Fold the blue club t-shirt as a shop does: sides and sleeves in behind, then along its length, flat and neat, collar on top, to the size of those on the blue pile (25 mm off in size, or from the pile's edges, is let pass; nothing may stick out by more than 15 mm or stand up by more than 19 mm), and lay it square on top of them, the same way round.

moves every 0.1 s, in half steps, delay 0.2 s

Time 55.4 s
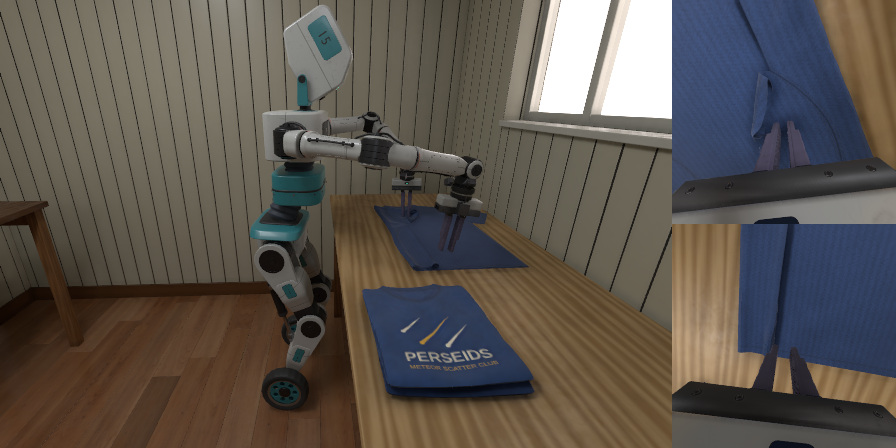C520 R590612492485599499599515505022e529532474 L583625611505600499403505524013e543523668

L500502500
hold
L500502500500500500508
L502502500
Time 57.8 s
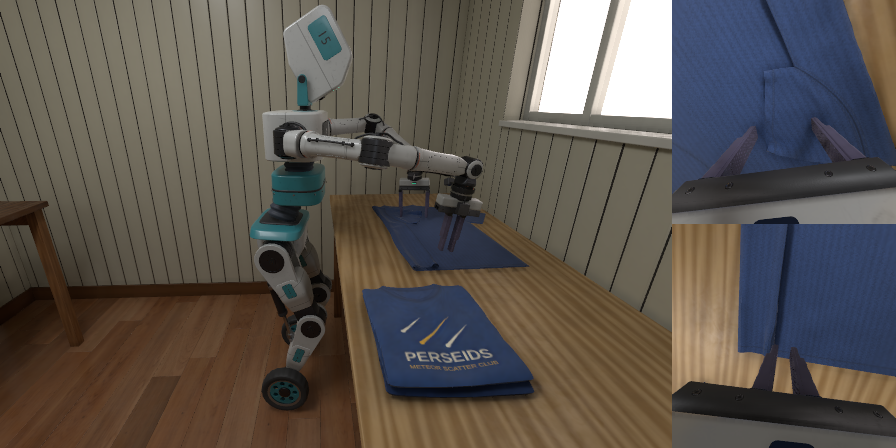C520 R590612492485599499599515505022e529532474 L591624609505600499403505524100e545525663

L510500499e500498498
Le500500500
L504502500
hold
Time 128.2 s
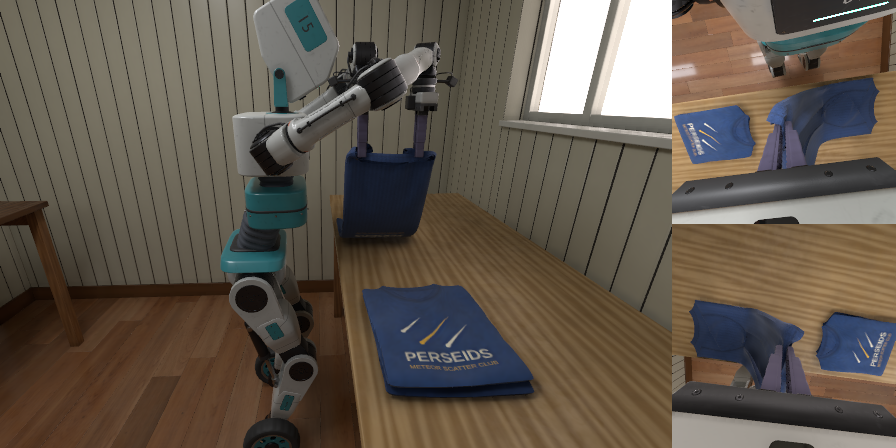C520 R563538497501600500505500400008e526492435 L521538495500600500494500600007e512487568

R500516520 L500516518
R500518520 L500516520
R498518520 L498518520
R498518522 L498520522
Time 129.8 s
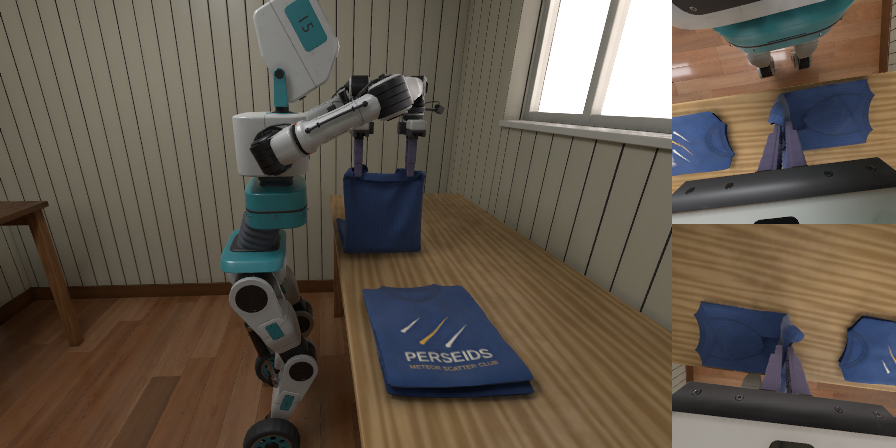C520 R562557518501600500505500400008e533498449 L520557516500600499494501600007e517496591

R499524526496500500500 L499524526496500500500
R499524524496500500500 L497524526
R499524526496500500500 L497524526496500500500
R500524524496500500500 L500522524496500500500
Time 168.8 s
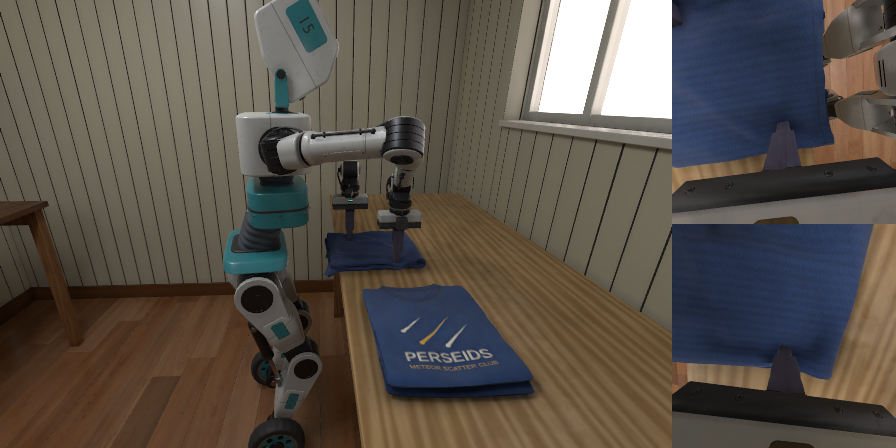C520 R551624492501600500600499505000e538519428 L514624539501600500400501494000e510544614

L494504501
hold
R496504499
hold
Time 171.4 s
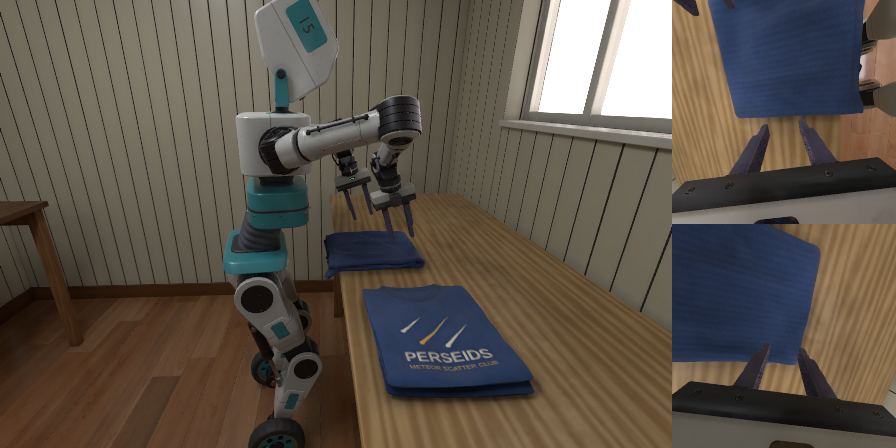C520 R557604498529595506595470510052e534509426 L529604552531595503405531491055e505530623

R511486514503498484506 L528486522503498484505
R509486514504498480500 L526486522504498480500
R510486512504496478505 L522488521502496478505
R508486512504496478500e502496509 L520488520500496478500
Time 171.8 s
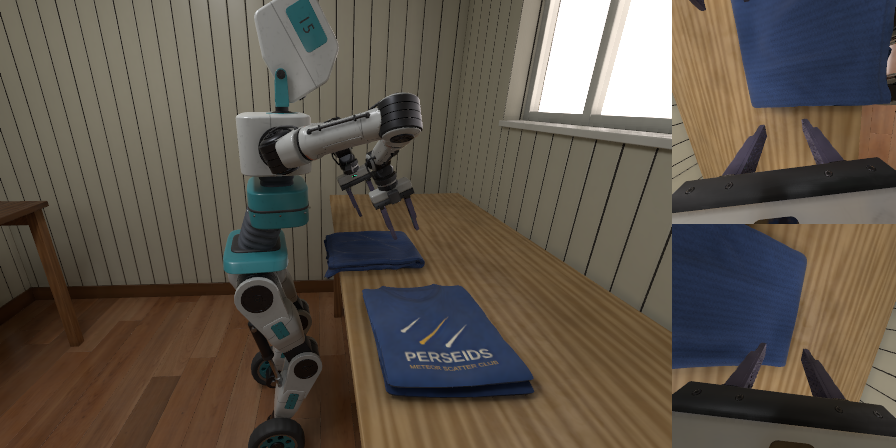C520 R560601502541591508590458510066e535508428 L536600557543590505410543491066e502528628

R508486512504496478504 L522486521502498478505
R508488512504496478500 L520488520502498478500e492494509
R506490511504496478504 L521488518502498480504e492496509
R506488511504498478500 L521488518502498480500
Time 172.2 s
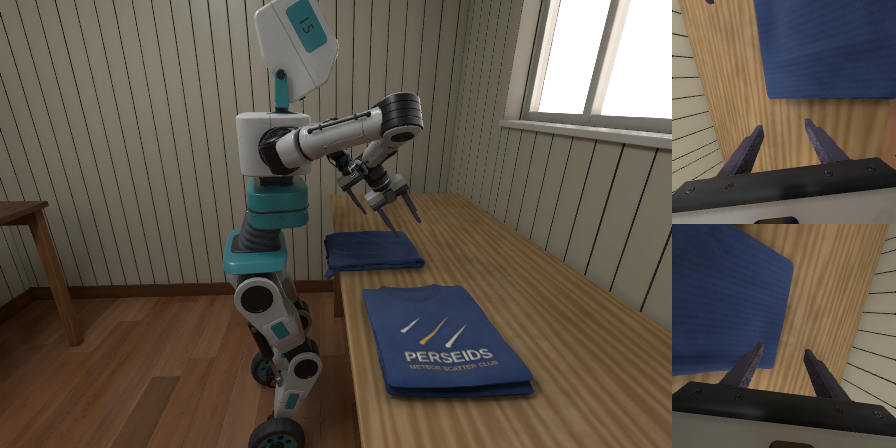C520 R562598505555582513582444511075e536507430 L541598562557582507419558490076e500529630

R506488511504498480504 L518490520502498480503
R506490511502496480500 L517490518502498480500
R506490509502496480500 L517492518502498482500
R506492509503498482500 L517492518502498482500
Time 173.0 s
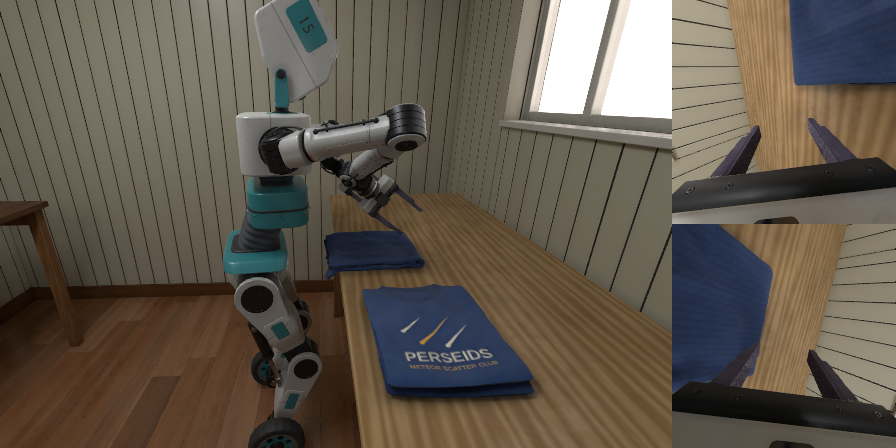C520 R564594509575563519562423511088e540513437 L548594569577563511438578489087e496532634

R500494508503498486500e507502526 L509496508501498486503e548386444
R501496506502498488500e506478540 L510494512502498488500e546374423
R503494505502498490503e504462552 L509494514502498490500e534394419
R502496502501498494500 L506498513e517438446
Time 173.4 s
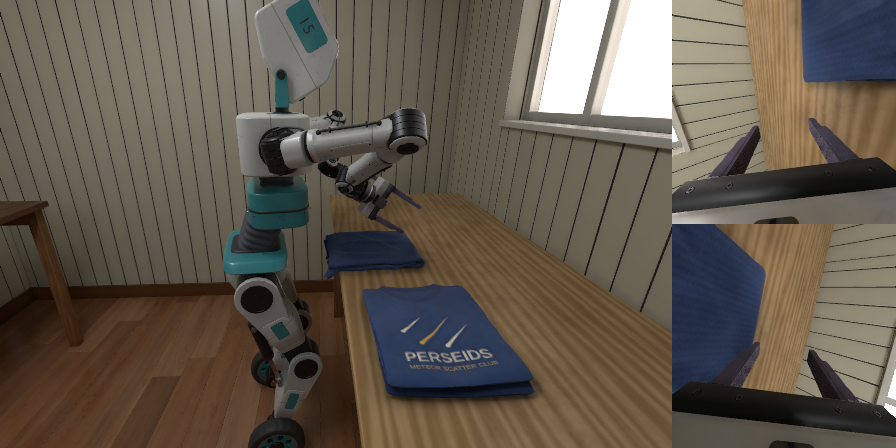C520 R565592511581554522553416510088e542516441 L550592571584554512447584489090e500521629

Re497488514 L503498507502498500500
R500502500
hold
hold
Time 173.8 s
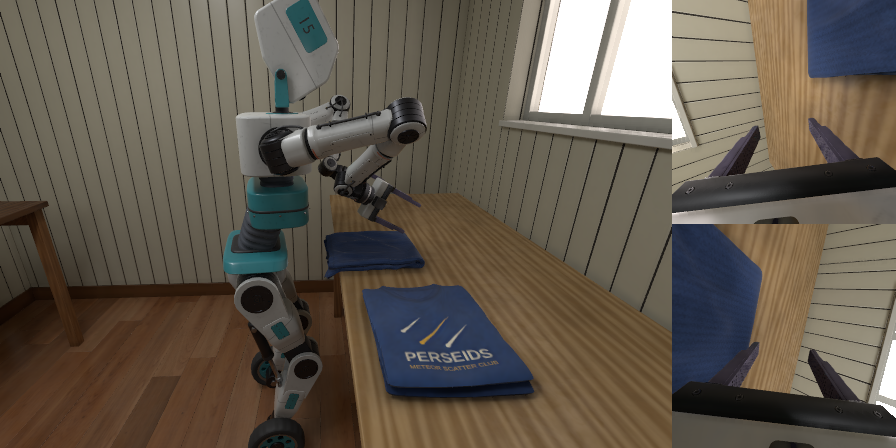C520 R565592511584550524549413510091e542510448 L552591573586549513452587490090e505506618

hold
B498500500
B490500498
B479500495
B468500491
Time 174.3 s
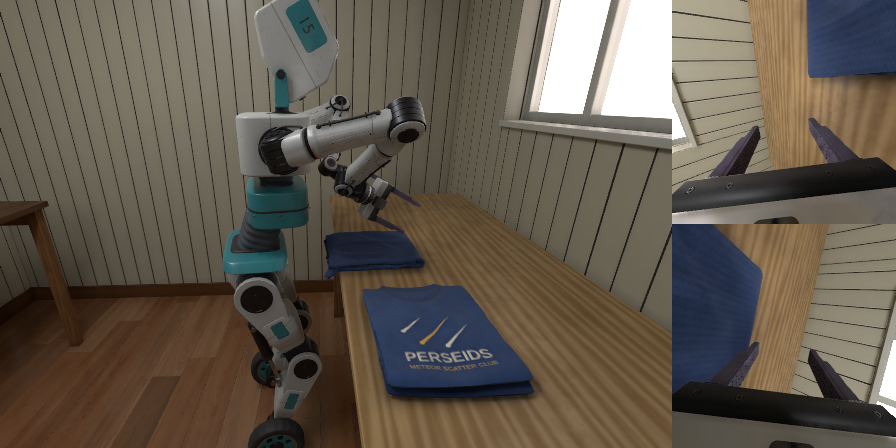C520 R565592511583550523549413510091e542510448 L551592573586550513451587490090e505506618

B459500489
B451501487
B444501486
R498498500 B439501484
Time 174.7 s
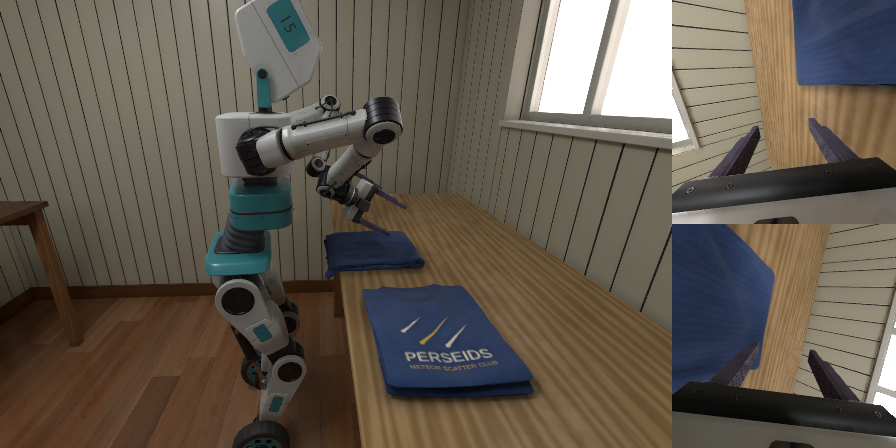C520 R552592506584550521549413509091e527510443 L541592568586550511451587491090e494506613

B436501483
B435501483
B435501483
B437501484
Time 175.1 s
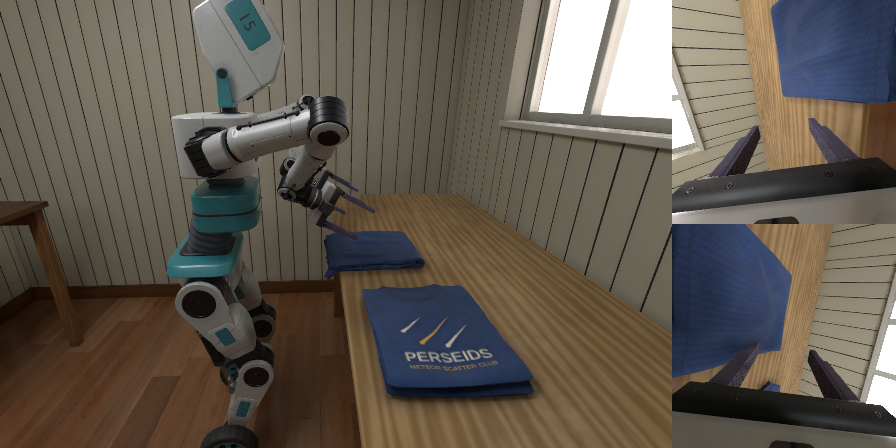C520 R526592496585550517549413507091e498510434 L517591558586550507451587493090e473506606

B440501485
B446501486
B453501487
B462500490
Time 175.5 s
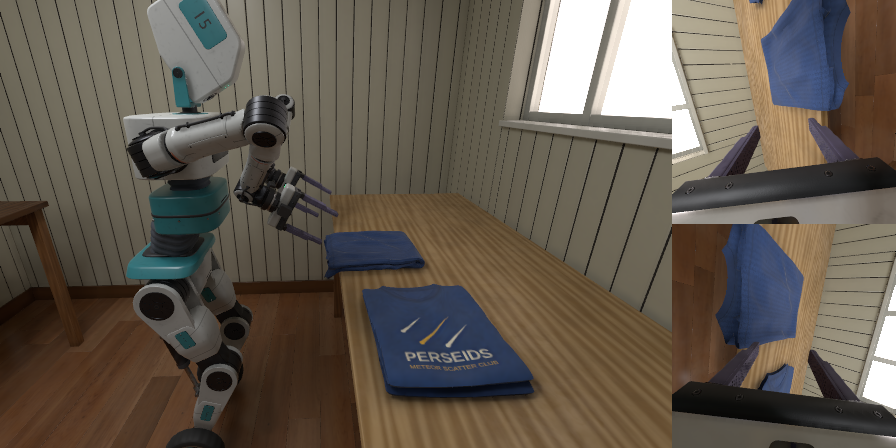C520 R494591485586550513550413504091e466510427 L488591548587550503450587496090e450506599

B472500493
B482500495
hold
hold
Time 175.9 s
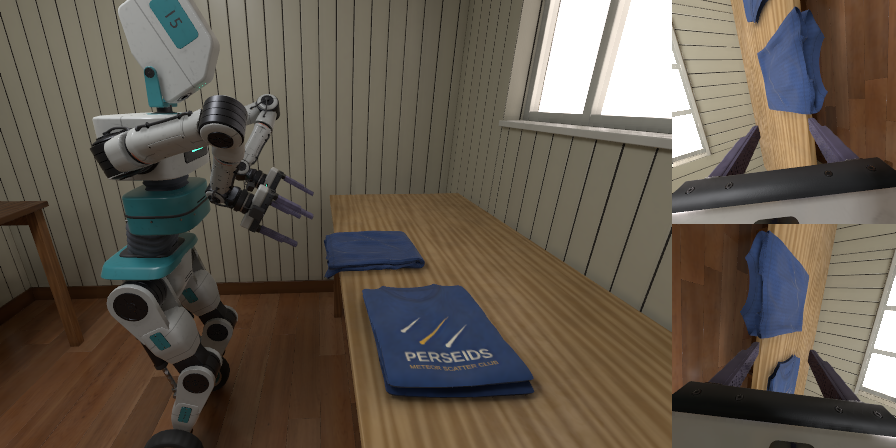C520 R477591481586550510550413503091e446510422 L474591544587550500450587497090e435506595

hold
hold
hold
hold
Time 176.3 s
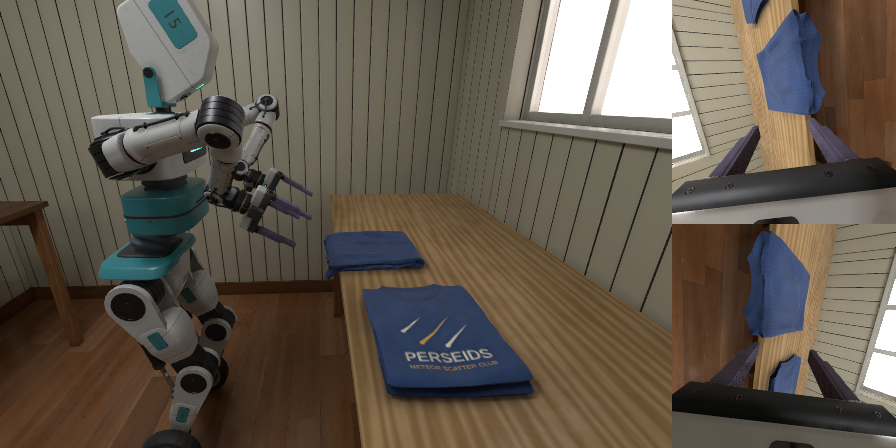C520 R477592481586550510550413502091e444510422 L474592544587550500450587497090e434506595

hold
hold
R500506500e500506500 L500506500e500506500
R500518500e500518500 L500518500e500518500
R500532500e500532500 L500532500e500532500
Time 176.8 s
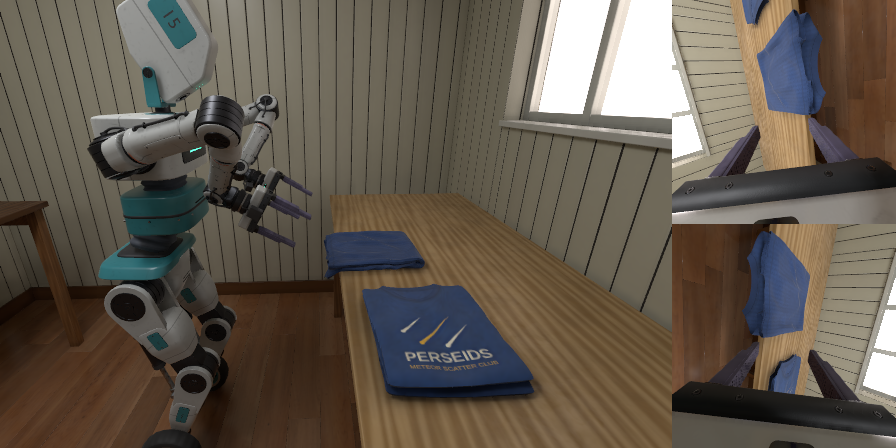C520 R477592481586550510550413502091e444510422 L474592544587550500450587497090e434506595

R500542500e502542500 L500542500e502542500
R500550500e504548502 L500550500e504548498
R500548500e502546502 L500548500e504548498
R500542500e500542500 L500542500e500542500
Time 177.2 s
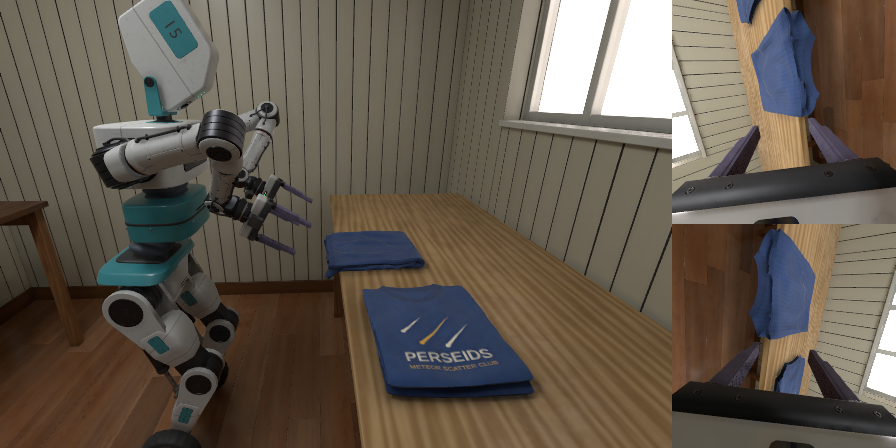C520 R477598481586550510550413502091e444516422 L473598544587550500450587497090e434513595

R500538500e500540500 L500538500e498538500
R500540500e500540500 L500538500e500538500
R500540500e500538500 L500540500e500540500
R500542500e500540500 L500542500e500542500
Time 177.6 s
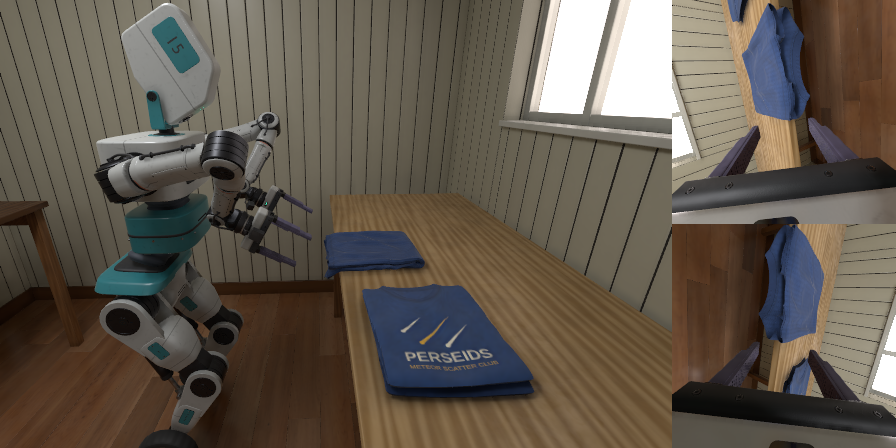C520 R477609481586550510550413502091e445526422 L473609544587550500450587498090e435523595

R500540500e498540498 L500540500e500540500
R500540500e500540498 L500540500e500540500
R500538500e500540500 L500538498e500540500
R500538500e500538500 L500538500e500538500
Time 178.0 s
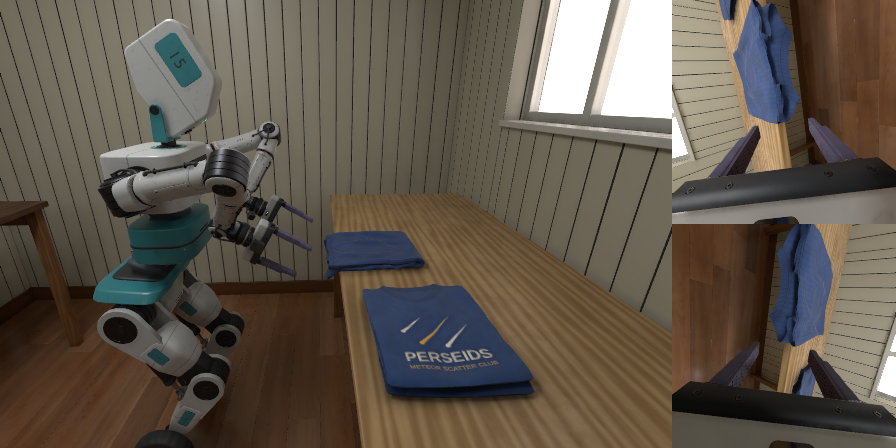C520 R477618481586550510550413502091e445535423 L474618544587550500450587497090e435532595

R500532500e498532498 L500532500e496532502
R500518500e494520496 L500520500e494520504
hold
R500500500
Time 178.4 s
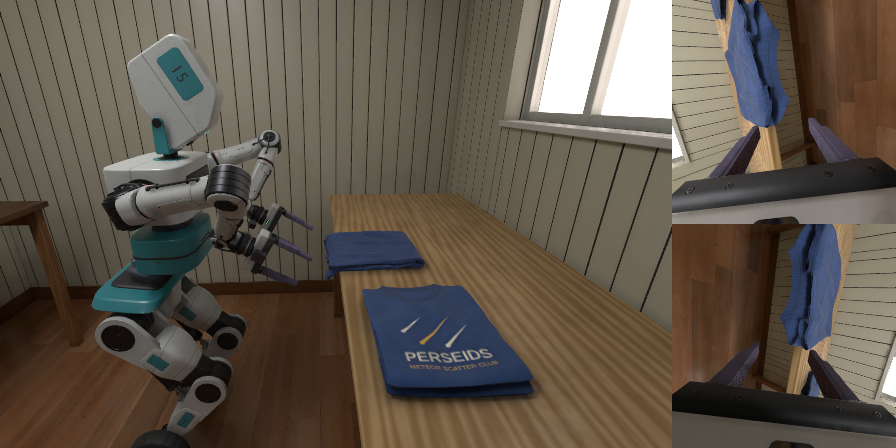C520 R477626481586550510550413503091e445544422 L474626544587550500450587497090e435540595

L500500500
hold
hold
R510496500500500500519 L510498500500500500519
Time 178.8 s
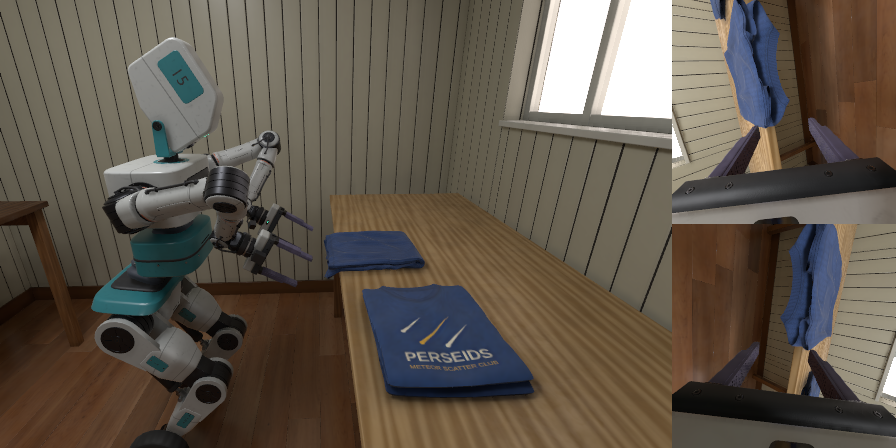C520 R477626481586550510550413502091e444544422 L474626544587550500450587497090e434541595

R524492503500500500530 L522494499500500500531
R534494505 L534494499
R540496506500500500537 L542496502500500500538e491504520
R552496506 L552500502e491522536
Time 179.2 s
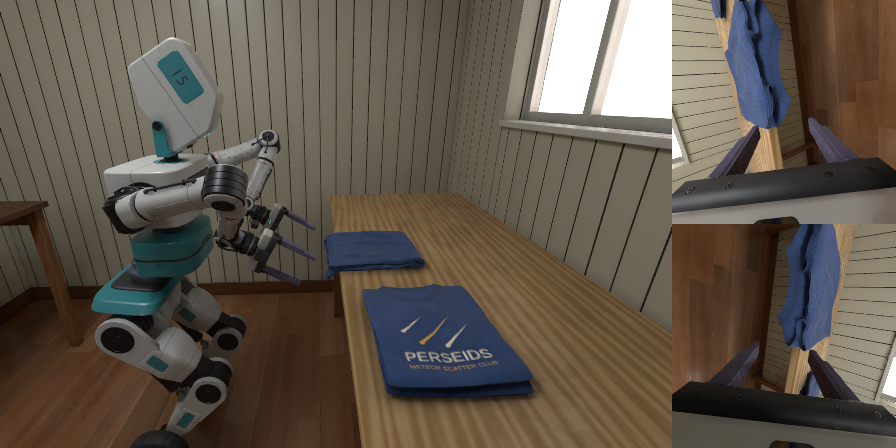C520 R480625481586550510550413502101e443543421 L477625544587550500450587498090e433540596

R562496508e495510478 L560502504e490534542
R562500508e499518478 L562502504e493534534
R556502506 L556502502e497522516
R550502506e500514490 L550504502e500520512
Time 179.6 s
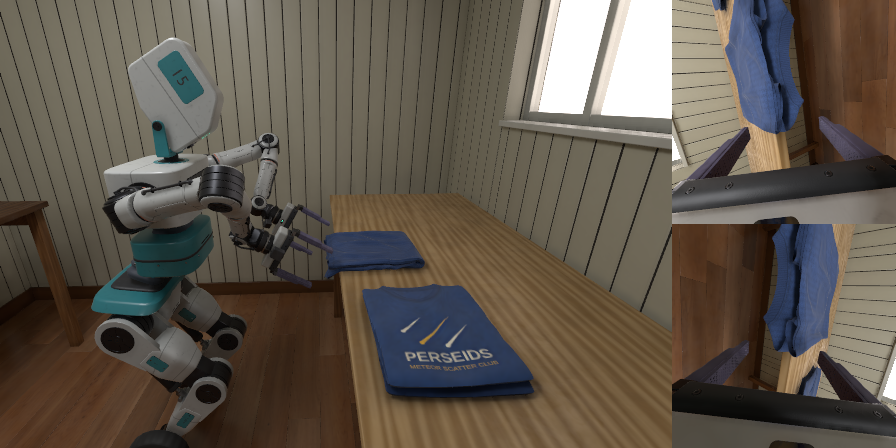C520 R492624483586550510550413502128e442543419 L489625544587550500450587497128e431543602

R546504504e501526486 L548506502e499528514
R546510502e502524492 L546510504
R544514504e504514500 L542514504
R538514503 L538514501
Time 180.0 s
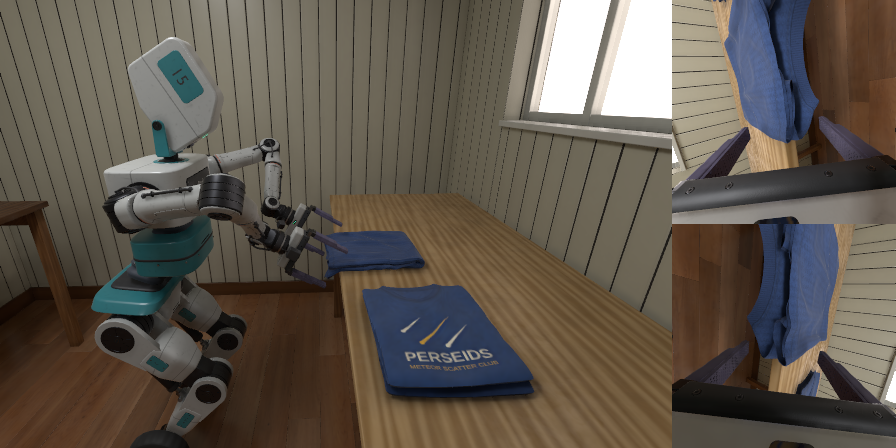C520 R502625484586550510550413502128e443547416 L499626545587550500450587498128e431549605

R534514501 L534514501
R528512501 L528512501
R522508503 L522508501
R512502502 L512500500
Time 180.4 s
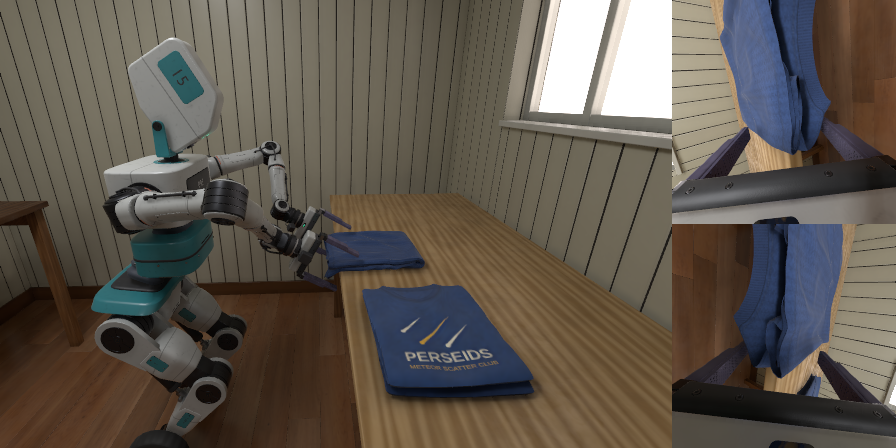C520 R512628484586550510550413502128e444550417 L508629545587550500450587497128e432552604

R502496500500500500495 L502492500500500500495
R494490500 L496486500
R490488500500500500487 L490486500500500500487
R486490499 L484486499
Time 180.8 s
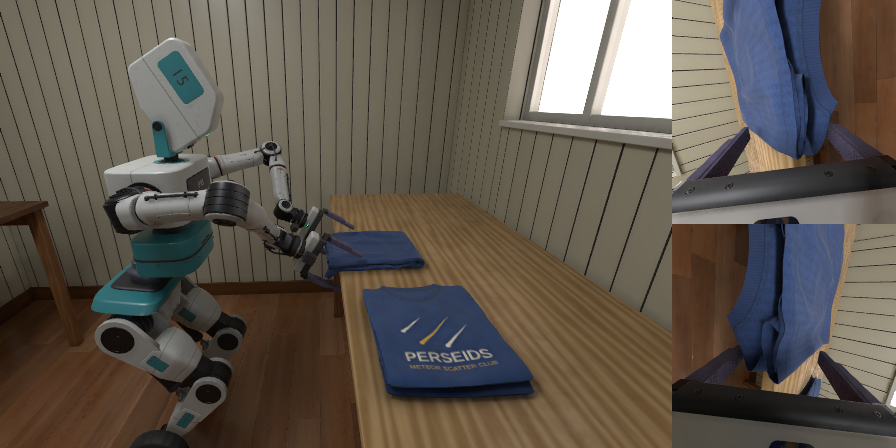C520 R514628484586550510550413503128e444551418 L510629545587550500450587498128e433552604

R482492497500500500478 L482486499500500500478
R480490497 L482488499
R484488499500500500488 L484490499500500500488
R486490499e496486500 L486490499e498488500
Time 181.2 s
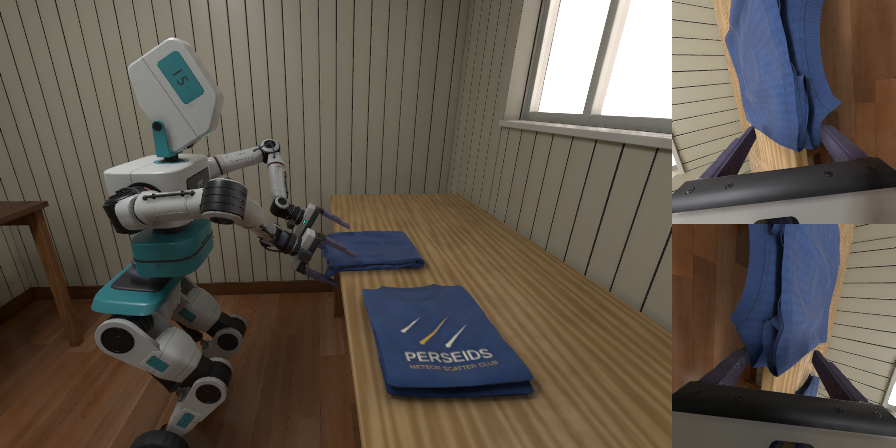C520 R510626484586550510550413503106e443549417 L507626545587550500450587498106e432550605

R488490498500500500488 L488490500500500500488
R490490500 L490490500
R492490500500500500489 L490490500500498500488
R492490500 L492490500
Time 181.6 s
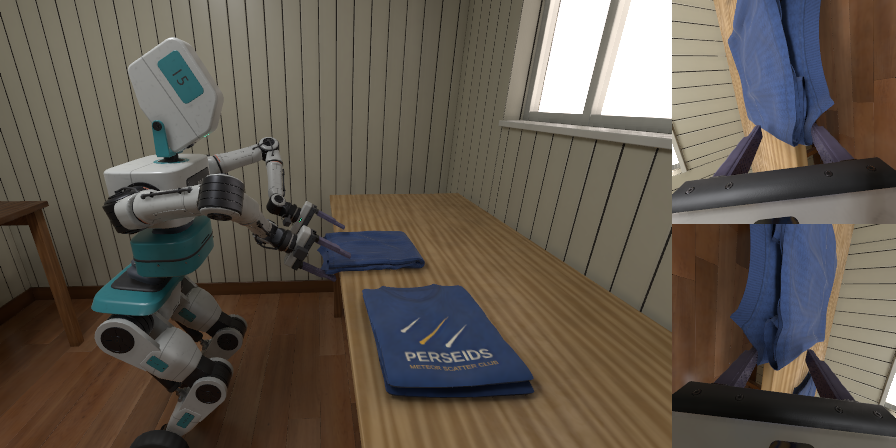C520 R507624484586550510550413503082e443547416 L504624545587550500450587498082e431548606

R494490500500500500489 L496490498500500500490
R498490500 L498490500
R500490500500500500492 L500490500500500500492
R500490500 L500490500
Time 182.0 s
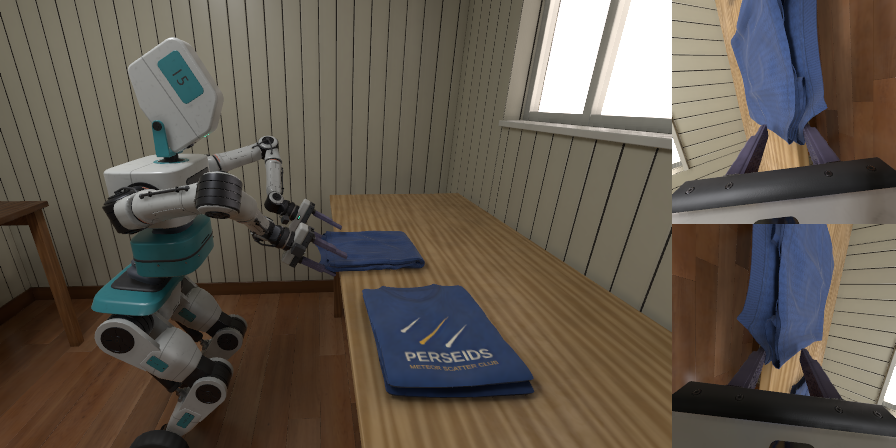C520 R506621484586550510550413503060e442545415 L503621545587550500450587497060e430547606

R502492500 L500492500
R502494500 L502494500
hold
hold
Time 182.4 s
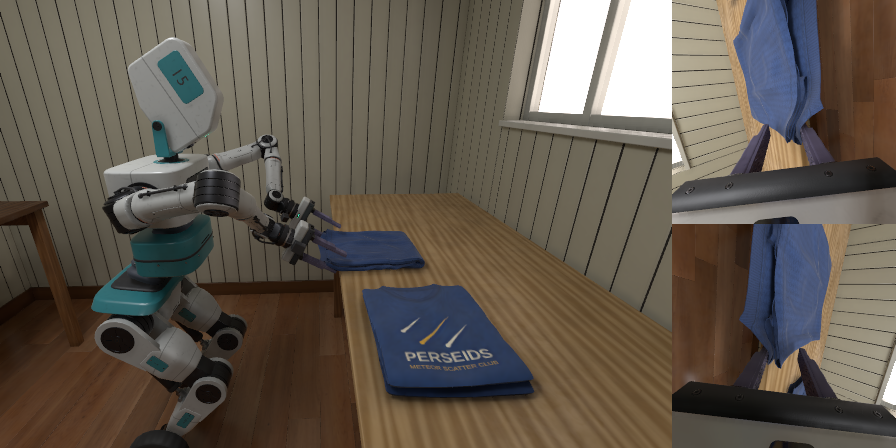C520 R506619484586550510550413503052e441544415 L503619545587550500450587497052e429545606

L500498500500500500497
hold
L500500500
L500502500500500500497
hold
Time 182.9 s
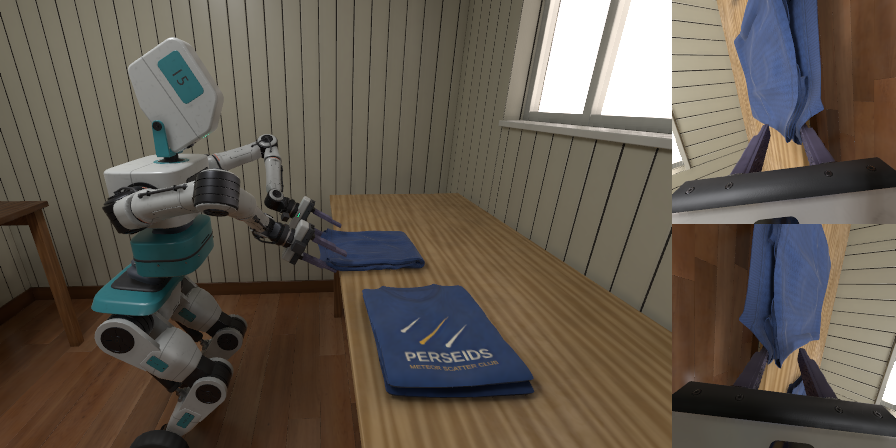C520 R506619484586550510550413503052e441544415 L503619545587550500450587497052e429545606

L500500500
hold
hold
R498502500500500500478 L498502500500500500481
R496506500500500500460 L496506500500500500461
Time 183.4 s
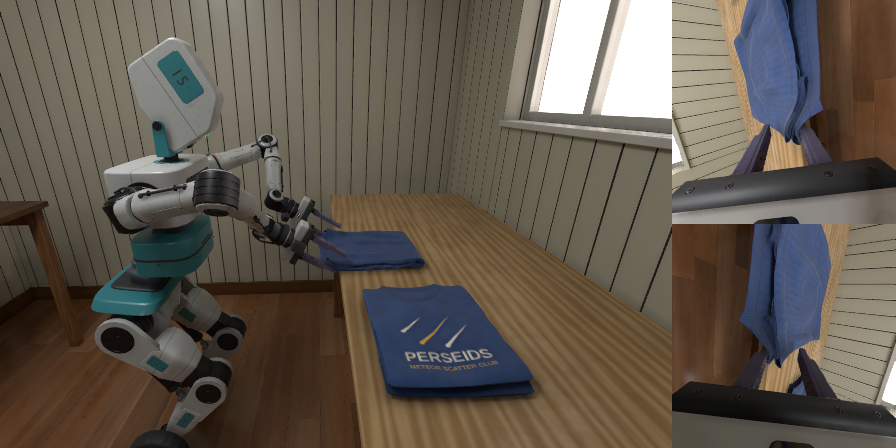C520 R506619484586550510550413503052e441544415 L503619545587550500450587497049e429545606

R496508500500500500460 L496508500
R496508500500500500460 L496508500500500500495
R498506500500500500460 L496506500500500500495
R498504500500500500490 L498504500
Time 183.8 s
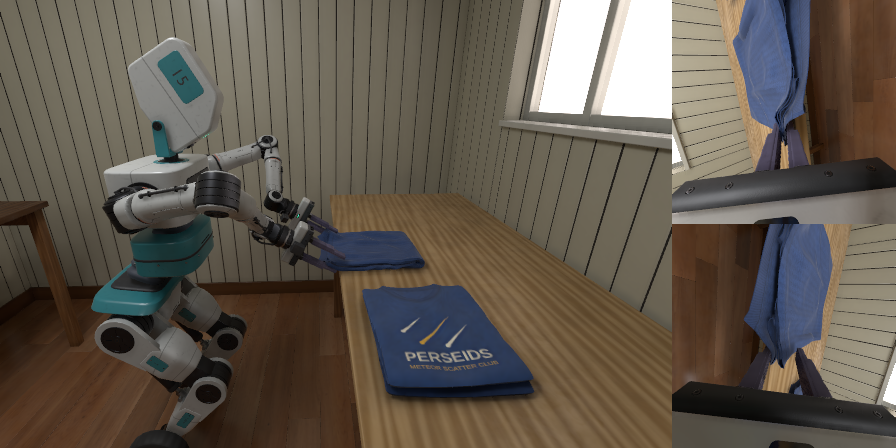C520 R506620484586550510550413503044e441545415 L502620545587550500450587497011e430546606

R500500500500500500495
R500500500
R500500500500500500494
hold
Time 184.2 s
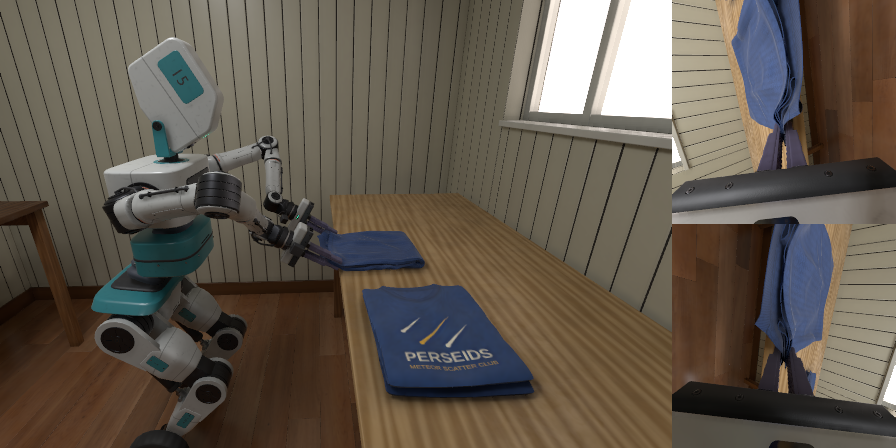C520 R505621484586550511550413503011e442545415 L502621545587550500450587497007e430546606

hold
hold
hold
hold
hold
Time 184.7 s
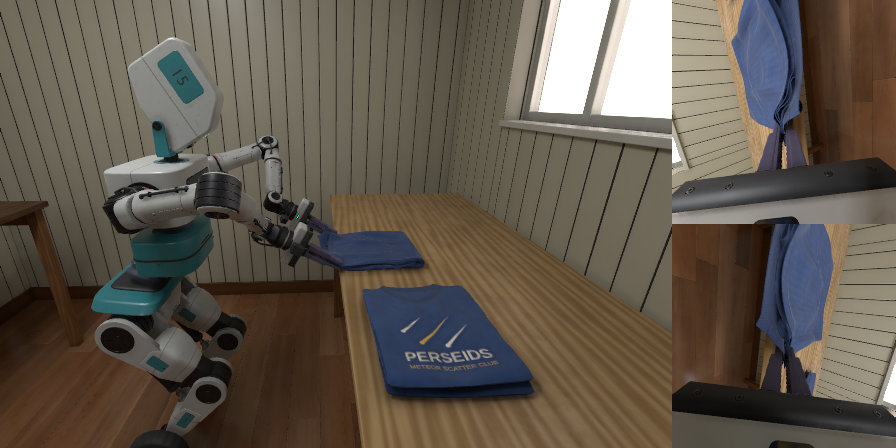C520 R505621484586550511550413503008e442546415 L502621545587550500450587497007e430546606

hold
R502490498500500504500 L502492502500500504500
R504482498500500510500 L502482502500500510500
R504474500500500512500 L504474502499502514500
R504470498499500516500e484458497 L506472502499502516500e482458503
R506466498499500518500e480452497 L506468502499500518500e482454499
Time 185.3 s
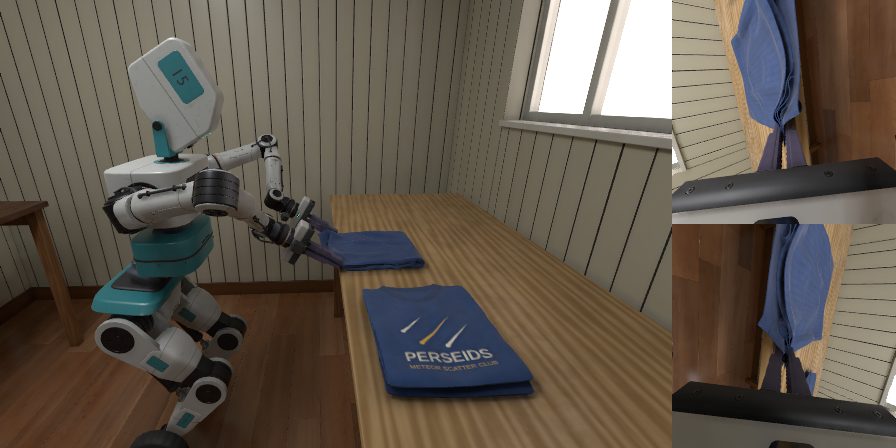C520 R506619484584553510553415503008e440543414 L502619545585553500447585497007e429544607

R506464498499498520500e478456495 L504462500499500520500e480454497
R506460498499498524500e480468491 L506460500499500522500e478454497
R508454498499500524500e484478491 L508456502499500524500e478456493
R508452498497500526500e488478500 L508452502499500528500e482460489
